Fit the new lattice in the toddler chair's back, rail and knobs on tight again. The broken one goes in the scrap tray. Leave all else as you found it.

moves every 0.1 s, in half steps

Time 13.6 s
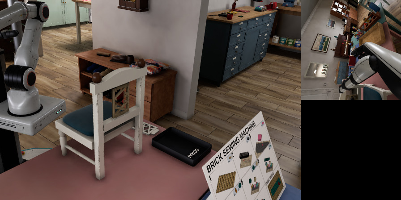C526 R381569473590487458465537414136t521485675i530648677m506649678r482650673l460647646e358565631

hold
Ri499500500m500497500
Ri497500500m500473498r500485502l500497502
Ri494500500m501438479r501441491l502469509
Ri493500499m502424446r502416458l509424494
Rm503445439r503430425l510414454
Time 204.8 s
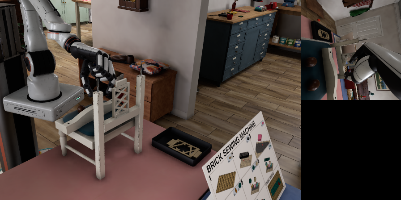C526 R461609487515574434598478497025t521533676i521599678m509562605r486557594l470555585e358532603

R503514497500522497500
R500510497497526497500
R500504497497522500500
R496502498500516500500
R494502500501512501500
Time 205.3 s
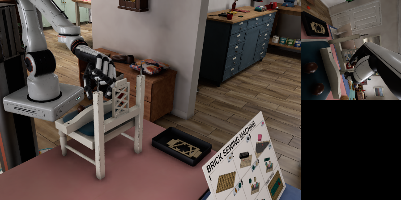C526 R460612486503574432595477479025t521533676i521599678m509562605r486557594l470555585e355532600

R493502501503510503500
R494500500503510503500
R496500498501512501500
R496500498501514501500
R490500495505522506500
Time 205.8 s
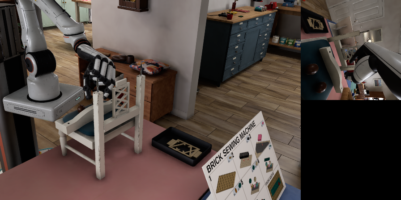C526 R458612486495575434593479469025t521533676i521599678m509562605r486557594l470555585e355531598

R483500491511534509500
R488502492518538511500
R497506494521534514500
R504508496519526512500
R509506498514518509500
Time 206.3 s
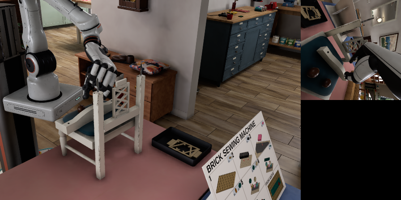C526 R454614486469582452580495440025t521533676i521599678m509562605r486557594l470555585e364529589

R506502497507510505500
hold
hold
hold
hold
R494510500499498501500
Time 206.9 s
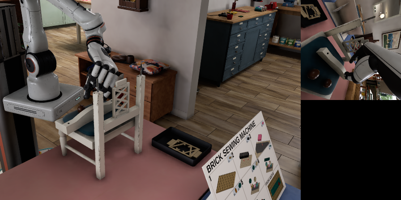C526 R455615486465583456577499437025t521533676i521599678m509562605r486557594l470555585e367528587

R490522501500498503500
R490528501
R494528500501498501500
R497526500
R499524501t500503500i500498500
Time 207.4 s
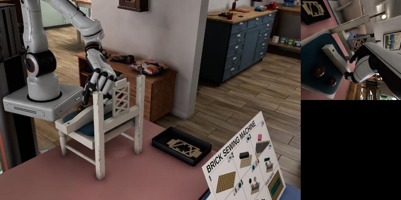C526 R453622486464582456579501438025t521533676i521599678m509562605r486557594l470555585e368528586

R499524501t500508500i500492500
R500524500t500512500i500489500
R500522500t500511500i501488500
R500520500t500509500i500495500
R499512501t500497500i501495500
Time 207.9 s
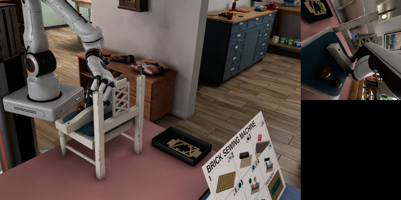C526 R453627486464582456578501438008t521545677i522588678m509561605r486557594l470555585e370528585

Rt501506498i501491498m500500499r500500498l500500498
Rt502515495i503482494m500500496r500500496l501500496
Rt503525492i504477491m500500495r500500496l501501496
Rm500500495r500500496l501501496
Rt502526492i503478492m500500495r500500496l501501496
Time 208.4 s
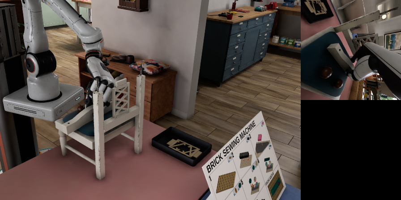C526 R453629486465582456579500438006t522545676i523584678m509562601r486557590l470556581e370528585

R500494500m500500496r499500496
R500478500m500500496r499501496l500501497
R500456500t503525492m500500496r500501496l500501497
R504438499497500500500
R513428499m500500496r500501496l500501497
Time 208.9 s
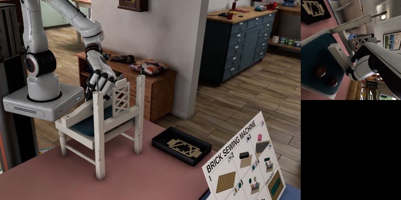C526 R454620486465582455579500438006t521546676i522585678m509562594r486558583l470558575e367528587

R527412500496498501500
R540398499494498503500m500501497r499502498l500501498
R547392498494498503500
R550390498494500503500m500502498r499502499
R551390494
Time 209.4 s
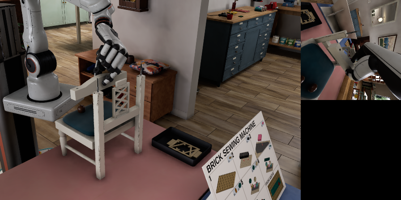C526 R465593485464579450579498439007t521546676i522585678m510564590r486560580l469559573e369528585

R553396487
R558418474501502504500
R561440466503504506500
R552466465
R535482473501502501500
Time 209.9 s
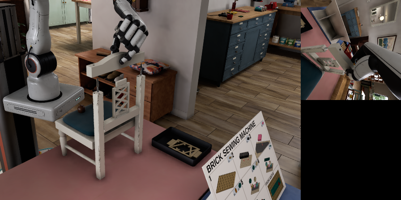C526 R480574478460579453578502437007t521546676i522585678m510564589r485560580l469559573e386529575

R516490485
hold
hold
R496498501
hold
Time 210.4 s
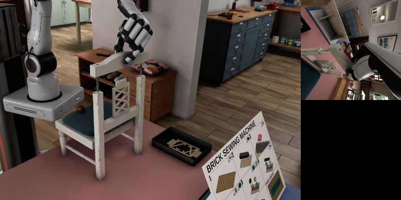C526 R482573476460579453578502437007t521546676i522585678m510564589r485560580l469559573e389530574

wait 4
R496496501
hold
hold
hold
R499498501
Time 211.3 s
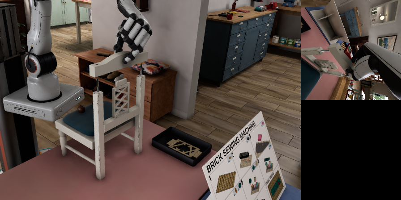C526 R482573476460579453578502437007t521546676i522585678m510564589r485560580l469559573e389530574

R497500503
R496502504
R496504504499500499500
R496504504
R497504503
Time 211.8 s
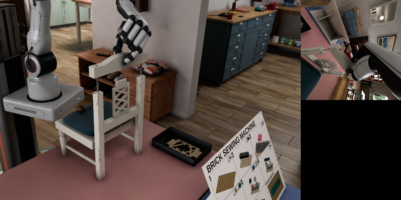C526 R481574477460579453578501437007t521546676i522585678m510564589r485560580l469559573e388529575

R499504501
R499506501
R499506501
R499506501
R497508500
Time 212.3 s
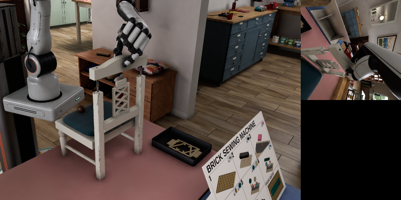C526 R482576477460579453578501437007t521546676i522585678m510564589r485560580l469559573e387529575

R497510500
R497510500
R497512500501498499500
R496512498
R496512498500500500500
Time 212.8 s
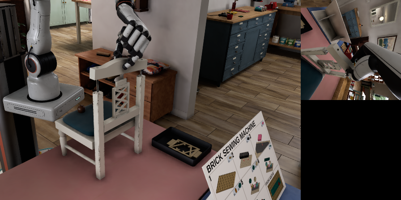C526 R482578478461579452578501438007t521546676i522585678m510564589r485560580l469559573e387529575

R497498500
hold
hold
hold
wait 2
R496498498501500499500
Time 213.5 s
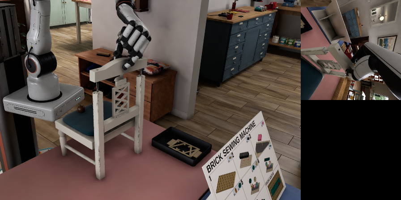C526 R482578477461579453578501438007t521546676i522585678m510564589r485560580l469559573e387529575

R494502497503500497500
R494506497504500496500
R497510500
R497510500
R499510501
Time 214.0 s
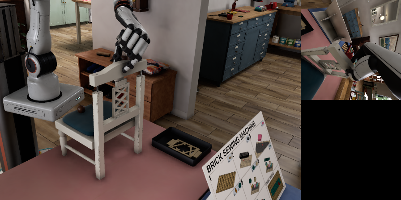C526 R481581477463581454578501438007t522546676i522585678m510564589r485560580l469559573e386529575

R499508501
R499508501
R497510500
R497510500
R497506500
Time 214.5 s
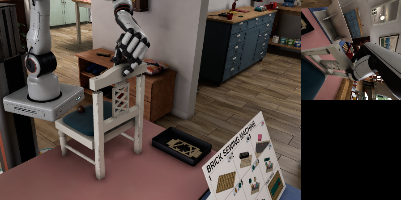C526 R481584477463581454578501438007t522546676i522585678m510564589r485560580l469559573e386529575

R499506501
R499506501
R499506501
R497506500
R497506500
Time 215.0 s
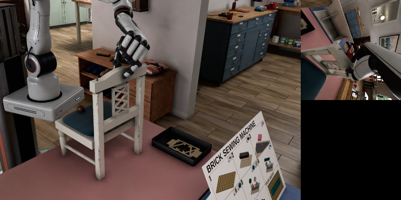C526 R481586477463581454578501438007t522546676i522585678m510564589r485560580l469559573e386529575

R499506501
R499504501
R499504501
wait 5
Rt502512496i502488496
R497500500t500501500i500499500
Rt500499500i500501500
R497494500t500499500i500501500
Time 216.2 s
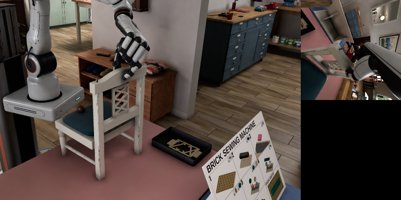C526 R481587477463581454578501438010t521544677i522587678m510564589r485560580l469559573e386529575

R497480500t500498500i500502500
R496462501t500498500i499502500
R486450508503498497500t500492500i499509499m500497504r500499502l500499502
R471452516509494498500t500491500i499510499m500499505r500497509l501497508
R439472534517486492500t500493500i500509499m499498511l500499506
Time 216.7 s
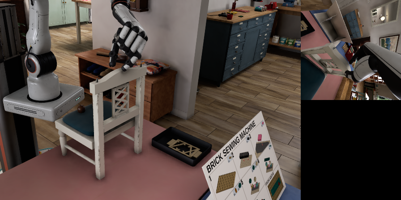C526 R478578479464582456580502440020t521537676i521595678m510562592r486558583l469558576e383529577

R412498549525480488500i500504500m499501507r500499504l500499503
R402522550527480486500m500500504r500500503l500500502
R408546541529484484500m500500503r500500503l501500502
R419574531529488484500m500500503l501500502
R431592523528492483500i500499500m500500503r500500503l501500502
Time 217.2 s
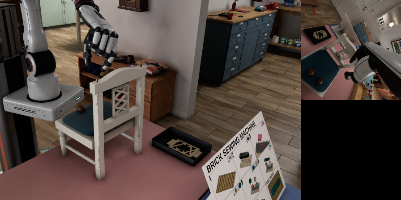C526 R456587491483595472589503455025t521534676i521600678m509562601r486557591l469557581e363529593

R440606517528498483500m500500503r500500503l500500502
R444606516523502481500m500500503l500500502
R450598513519504480500m500500503l501499502
R456588514515508481500l501499501
R467564511512508486500l501499501
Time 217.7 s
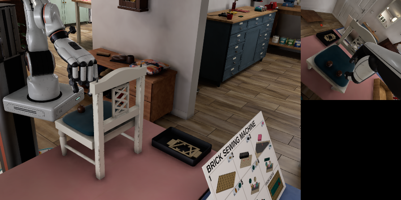C526 R443614496501600492588495453025t521534676i521600678m509562605r486557594l470556584e363531603

R477544508507506490500
R489520502
hold
hold
hold
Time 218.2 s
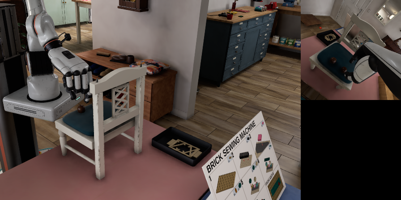C526 R440620498506600495587493451025t521534676i521599678m509562605r486557594l470555584e364531604

R500500500500502500500
hold
hold
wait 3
R503500500
hold
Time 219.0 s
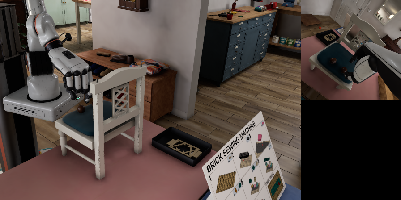C526 R440620498506600495586493450025t521534676i521599678m509562605r486557594l470555584e364531604

hold
hold
R501514501
R504526504501498501500
R504532504
R503530503
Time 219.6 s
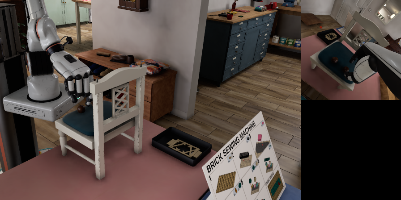C526 R441625498505600496587494451025t521534676i521599678m509562605r486557594l470555584e365530602

R500528503
R500524500t500502500i500499500
R500522500t500508500i500493500
R500520500t500511500i500489500
Rt500509500i500489500
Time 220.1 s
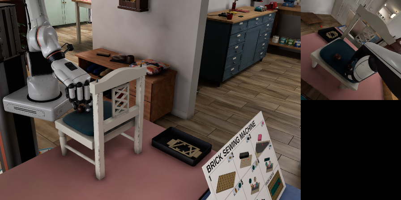C526 R441632498505600496587494451015t521541677i522594678m509562605r486557594l470555584e366530599

Rt500503499i500497499m499500499r500500499
Rt501508498i501494498m500500496r500500496l500501497
R500500500t502513496i502489496m500499495l501500496
Rt502513497i502488497m500500495r500500496l501501496
Rt501513497i502487497m500500495r500500496l501501496
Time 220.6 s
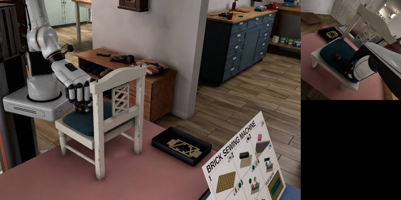C526 R441632498505600496587493451010t522545676i522590677m509561600r486557590l470556581e366530599

R500496500m500500496r500501496
R500480500m500500496r500501496l500501497
R500462500m500500496r500501496l500501497
R502448496
R505440487m500500496r500501496l500501497
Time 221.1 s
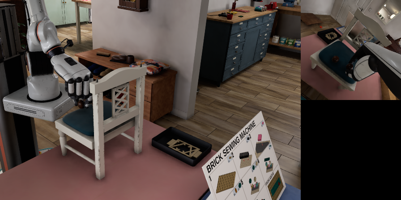C526 R441625498505600496587493451010t521545676i522590678m509562594r486558584l469558576e365530602

R511428471500498500500
R517420454m500501497r500501497l500501497
R521414443500496500500
R524410440500496500500m500502498r499502498
R524406437500496500500
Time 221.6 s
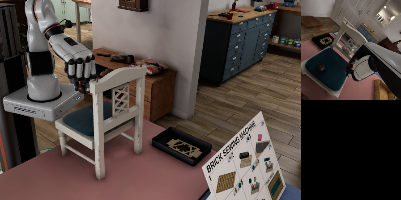C526 R446603486505600496588493453010t521545676i522590678m509563590r486559580l469559572e369529593

R524408437
R524408437497498500500
R525410442496498501500
R532422440499496501500
R539440439501496501500
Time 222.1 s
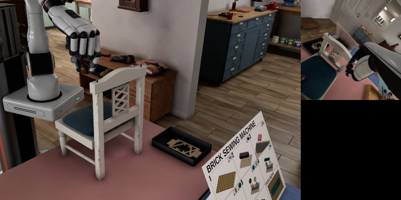C526 R452580470504600495589494455011t521545676i522590678m509564589r486560579l469559572e376528576

R546468441504496504500
R550490448505496506500
R544506462506496503500
R532510476503496500500
R515504489500498500500
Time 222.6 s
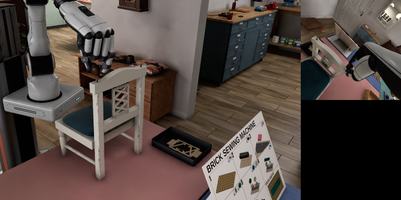C526 R465576456500600500591500459011t521545676i522590678m509564589r486560579l469559572e387533556

R504500499
hold
hold
hold
hold
hold
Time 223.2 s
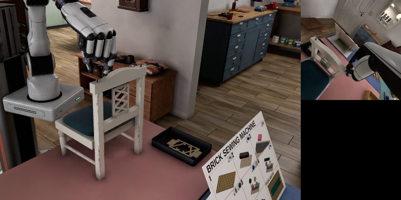C526 R465576456500600500591500459011t521545676i522590678m509564589r486560579l469559572e387533555

hold
hold
R498498504
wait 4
R497502503
R496504504
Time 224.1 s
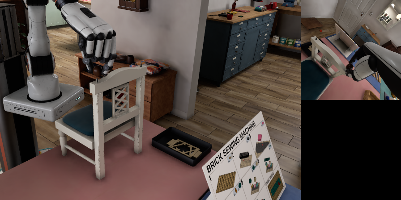C526 R465577456500600500591500459011t521545676i522590678m509564589r486560579l469559572e387533556

R494504503
R496504501t502512496r500501500
R497506503
R498504504
R497502503
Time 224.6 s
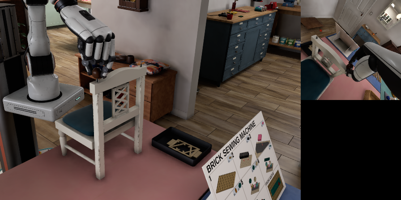C526 R464578457500600500591500459011t522545676i522590678m509564589r486561580l469559572e386533557

R499502501
R499504501
hold
R500502503
R500504503
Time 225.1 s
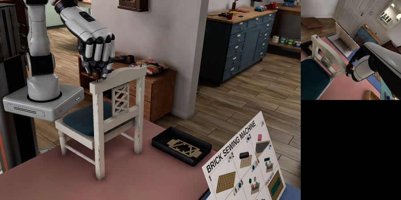C526 R465579457500600500591500459010t522545675i522590678m509564589r486561580l469559572e386533557

R499504501
R497504503
R497504503
R499502501
R499496501
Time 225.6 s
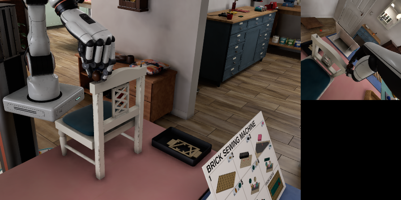C526 R465581456500600500591500459010t522546675i522590678m509564589r486561580l469559572e386532557

hold
hold
hold
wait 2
R497498503
R497500503
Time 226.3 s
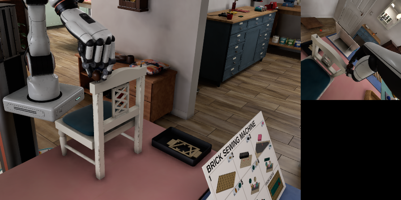C526 R465580457500600500591500459010t522546675i522590678m509564589r486561580l469559572e386532557

R497502503
hold
R499502501
R499504501
R497504503
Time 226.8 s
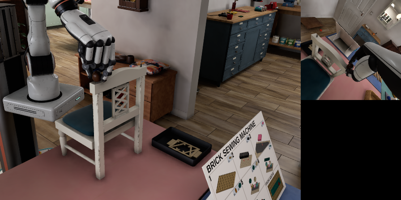C526 R465581456500600500591500459010t522546675i522590678m509564589r486561580l469559572e386532557

R497502503
R497502503
hold
Rt502511498i502487496
R499498501
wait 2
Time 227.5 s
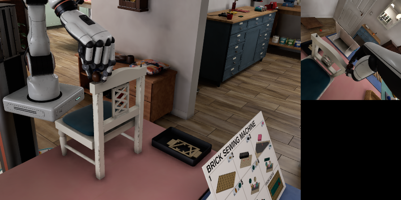C526 R464581456500600500591500459010t522545676i522590678m509564589r486561580l469559572e386532557

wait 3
Rt500506498i500493498
Rt500499500i500499500
Ri500501500
Rt500498500i500501500
Rt500498500i500502500
Rt500497500i500502500
Rt500497500i500504500
Rt500496500i500503500m500499502r500499502l500499502
Rt500496500i500501500m500499508r500496505
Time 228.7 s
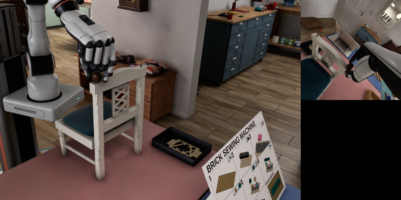C526 R464582456500600500591500459018t522540676i522595678m509564589r486561580l469559572e386532557

Rm500497511r500497509l501497507
R500496503i499500500m499498510r500499506l501499504
R500492503m499500507r500500504l501498507
R501490501m500500503r500500503l501499506
Rm500500503
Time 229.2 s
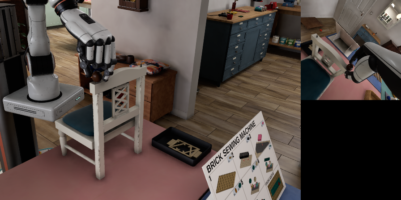C526 R465580456500600500591500459020t522537676i521597678m509561602r486557589l469556582e386532557

Rm500501503r500500503
Rr500500503l500500501
Rr500500503
Rt499503500i500495500
hold
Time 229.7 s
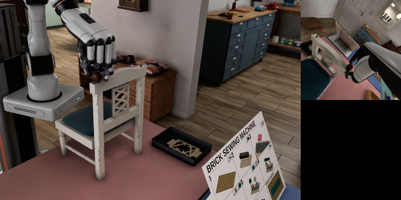C526 R465580456500600500591500459020t522537676i521597678m509562605r486557593l469556584e386533557

Rt500503500i500495500
Rt500503500i500495500
Ri500495500
Rt500503501i500499500
Rt500503501
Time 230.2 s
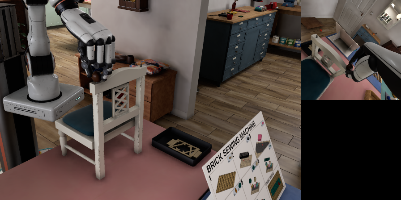C526 R465580456500600500591500459013t521542676i521590679m509562605r486557594l469556584e386533557

Rt500501500i500496499l501500500
Rt500503498i501492498m500500497r500500497l501500498
Ri501493499m500499495r500500496l501501496
Rt500504499i501493499r500500496
Ri501493499m500500495r500500496l500501496
Rm500500495r500500496l500501497
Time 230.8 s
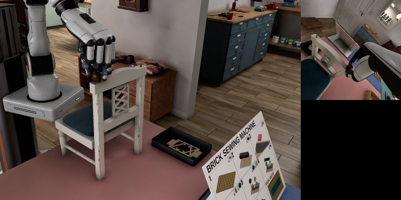C526 R465580456500600500591500459012t521542676i522589679m509562600r486557589l470557580e386533557

Rr500501496l500501497
Rm500500496l500501498
Rr500502498
hold
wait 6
Rt500502499i500498499m500500502r500500502l500500501
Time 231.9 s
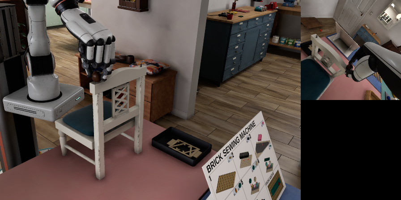C526 R465580456500600500591500459012t521542676i522589679m509562594r486559584l469558577e386533557

Rt500496500i500504500m500500503r500499503l500500503
Rt498495500i502504500m500500504r500499504
Rt491497500i508502500m500500504r500500504l501499503
Rt484503500i515497500m500500504r500500503l501499503
Rt482509500i517492500r500500502
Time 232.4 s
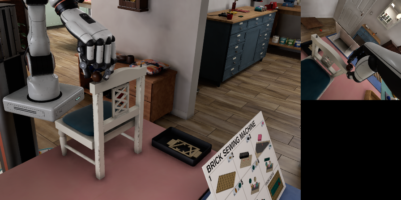C526 R465580456500600500591500459015t509540677i534591679m509562601r486558590l470557581e386533557

Rt488510500i512491500m500500502r500500502l500500502
Rt496509500i503492500m500500502
Rt503508500i497492499r500500502
Rt506507500i495492499l500500501
Rt506504500i496496499m500500501
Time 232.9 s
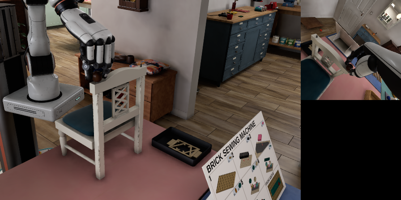C526 R465580456500600500591500459000t503550677i539580679m509562603r486558592l469557583e386533557

Rt506503500r500500501
Rt508502499i496499498l501500501
Rt509501499i494500498m500501501
Rt511501499i493500499
Rt512501499i492499499
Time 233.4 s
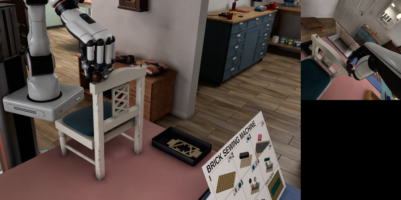C526 R465580456500600500591500459007t510545677i532586679m509563604r486558593l470557584e386533557

Rt512503499i492498499
Rt511504499i493496499
Rt508505498i494495498
Rt503498500i496501500
Rt501495500i499504500r500500501
